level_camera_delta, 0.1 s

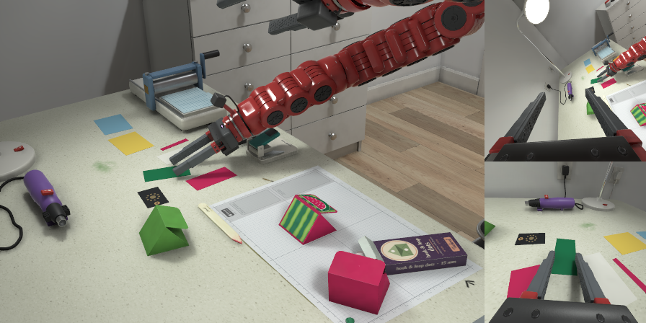R -170 619 1131, -87 45 -22, -25 0 97, 41. L 5 201 766, -68 37 64, 71 54 45, 80. Camera 637, -2 48 88, 100 4 0

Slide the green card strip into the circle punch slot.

R503501501500501500515 L500500500
